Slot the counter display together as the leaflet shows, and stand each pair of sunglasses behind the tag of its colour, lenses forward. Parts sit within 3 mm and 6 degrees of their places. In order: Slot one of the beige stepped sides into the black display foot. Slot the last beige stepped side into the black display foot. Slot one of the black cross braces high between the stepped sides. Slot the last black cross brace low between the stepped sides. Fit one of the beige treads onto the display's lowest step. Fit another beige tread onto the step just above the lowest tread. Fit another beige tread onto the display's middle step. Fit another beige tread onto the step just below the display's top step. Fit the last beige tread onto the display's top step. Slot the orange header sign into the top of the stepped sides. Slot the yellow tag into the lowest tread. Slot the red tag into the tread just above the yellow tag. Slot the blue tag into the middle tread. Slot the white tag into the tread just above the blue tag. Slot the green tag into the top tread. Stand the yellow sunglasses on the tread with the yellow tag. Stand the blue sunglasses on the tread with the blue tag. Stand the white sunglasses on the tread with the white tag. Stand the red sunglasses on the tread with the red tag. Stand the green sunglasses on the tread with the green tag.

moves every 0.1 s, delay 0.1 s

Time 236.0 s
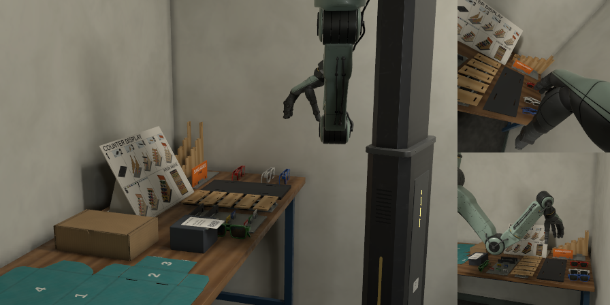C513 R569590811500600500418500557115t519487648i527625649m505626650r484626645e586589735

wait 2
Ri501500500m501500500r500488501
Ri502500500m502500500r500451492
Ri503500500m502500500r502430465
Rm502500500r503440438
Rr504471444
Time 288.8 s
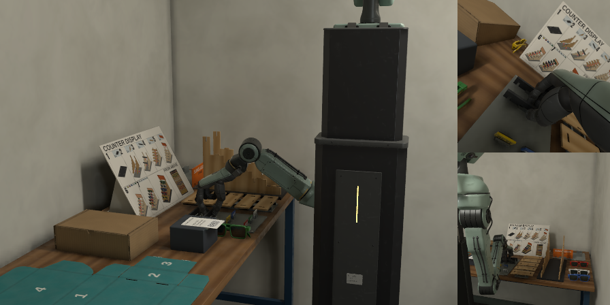C513 R481659733493600502406493532009t519541648i531569650m508571649r487548580e589648719

Rt500499500i500494500m500496500
Ri500499500m500496501
Rm500496500
Rm500495500
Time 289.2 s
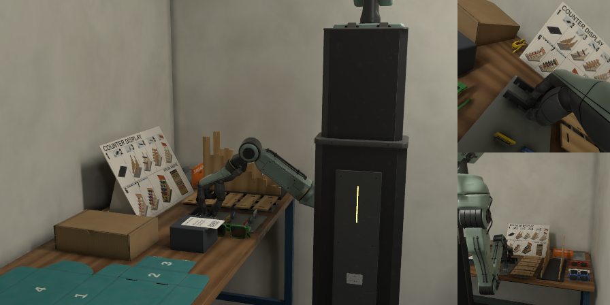C513 R481659733493600502406492532006t519541649i531565651m508566650r487548580e588648719

Rt501510498i499493498m500497498r500500498
Rt502519494i498488496m500493495r500500496
Rt503526490i497486494m499490493
Rt502523491m499489494r500500496
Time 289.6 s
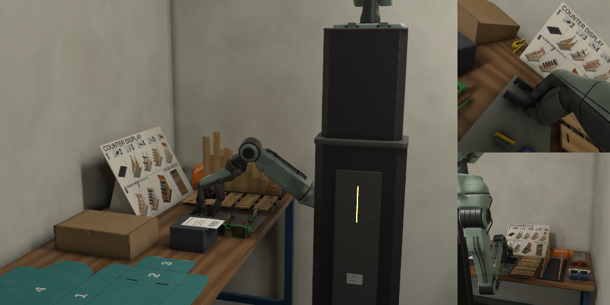C513 R480659733493600502406492532001t520544648i531564650m508565650r487548577e588648719

Ri496486494m499488494r500500497
R501500500500499500500r500500497
Rr500501497
Ri497485494r500501497
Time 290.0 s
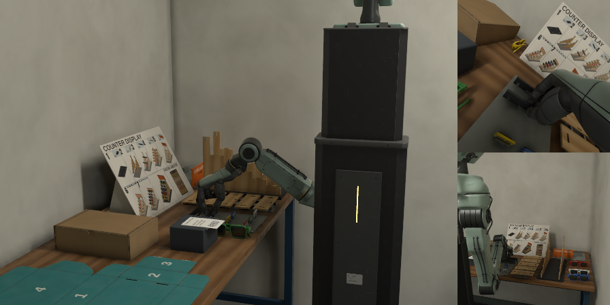C513 R481659733493600502405492532000t520545648i530564650m509565650r487548573e589648719

R501499500
R501492501r500501497
R502485503
R505482512
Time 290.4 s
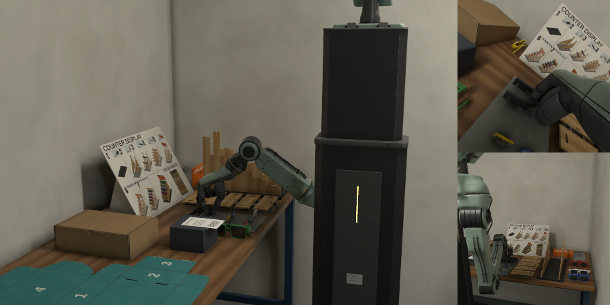C513 R481656734492600502405492532000t519545648i530564650m509564649r487550569e587648719

R507483521r500501498
R509480530
R511476538
R512472542
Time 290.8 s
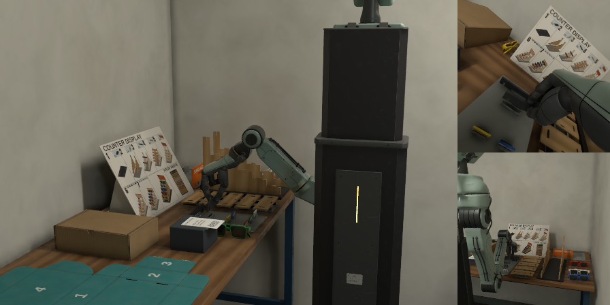C513 R485647747492600502405492531000t519545648i530563650m509564649r486551567e584647724

R513472543
R513473543
R513473543
R514474543
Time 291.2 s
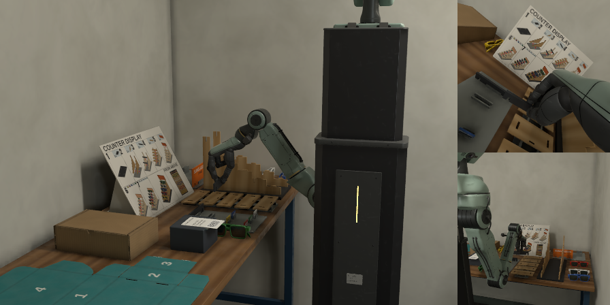C513 R491635766492600502405492531000t519545648i530563650m509564649r486551567e577644733

R515476544500501500500
R516480545
R516484547
R514490549
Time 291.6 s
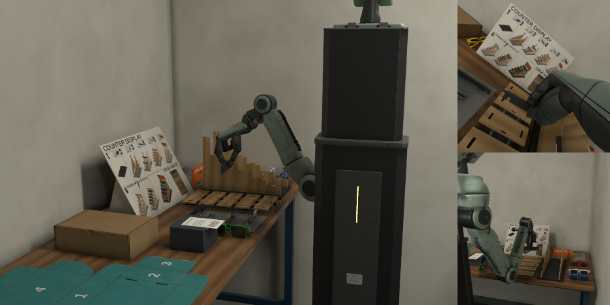C513 R497627783492600502406492532000t519545648i530563650m509564649r486551567e574640743

R511494551
R508496551
R505497551
R504498550t504522491r500501500
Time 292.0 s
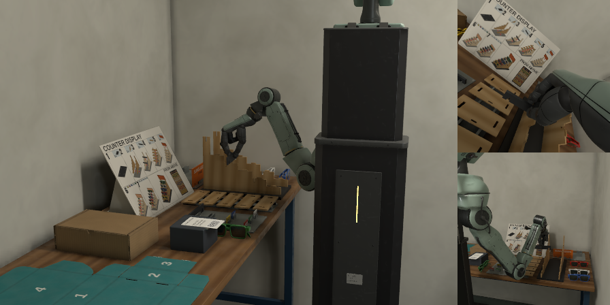C513 R501624806492600501406492532000t519545648i530563650m509564649r486551567e573635756

R504498548
R504499541
R503500531
R498506518
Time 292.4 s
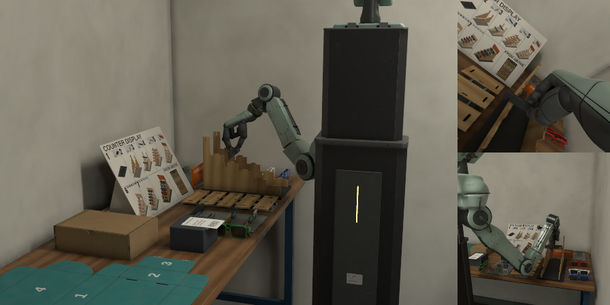C513 R503624827492600501406492532000t520545648i530563650m509564649r486552567e573627770

R495511509
R495509503
R498503500
hold
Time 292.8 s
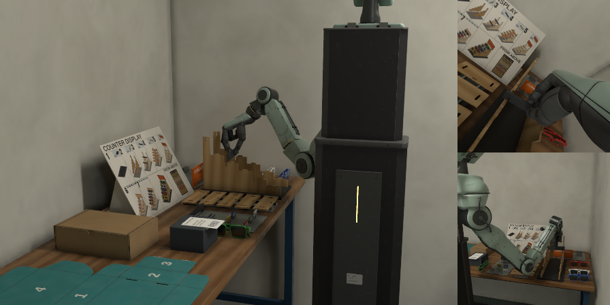C513 R501627830492600502406492532000t520545648i530563650m509564649r486552567e573628770

hold
hold
R497503501500502502500
R494505502499503503500
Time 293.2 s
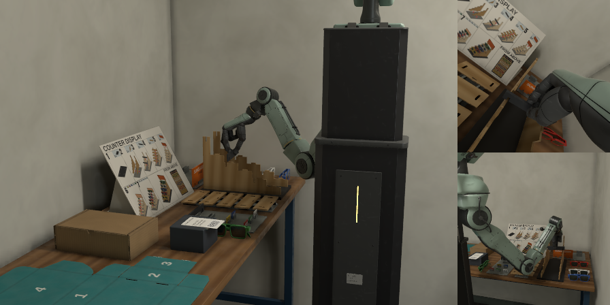C513 R501627830491600502406491533000t520545648i530563650m509564649r486552567e573628769

R496505501499502502500m498490495
R499504500
R500504500
R500504500
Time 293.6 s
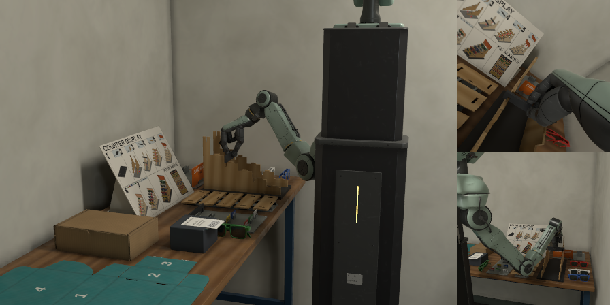C513 R499629830489599501407490535000t519545648i530563650m508564649r486552567e574629768

R500503500
hold
hold
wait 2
R500503500
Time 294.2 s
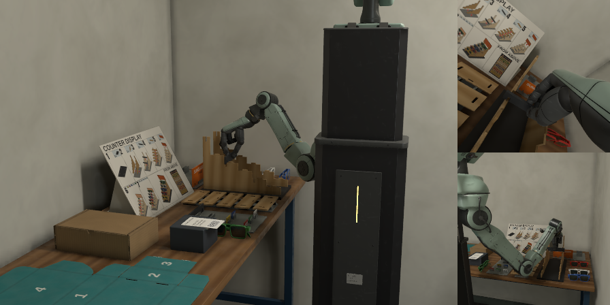C513 R499630830489599501407490535000t519545648i530563650m508564649r486552567e574629768

R500507500
R500507500
R500504500
R500504500
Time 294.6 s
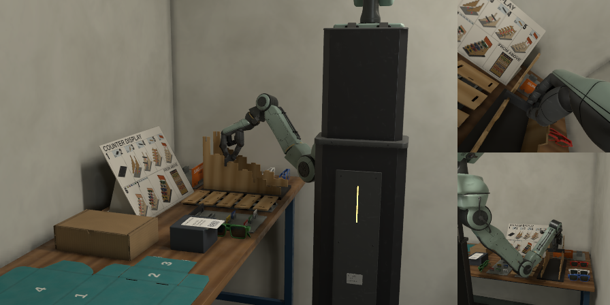C513 R499632830489599501407490535000t519545648i530563650m508565649r486552567e575630767

R500504500
R500503500
hold
hold
hold
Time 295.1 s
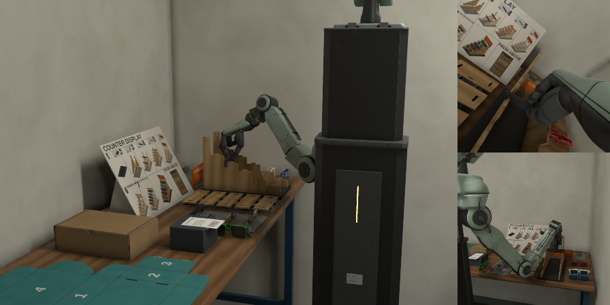C513 R499633830489599502407489535000t519545648i530563650m508564649r486552567e575630766

hold
R500501500501500499500
R500499499503500499500
hold
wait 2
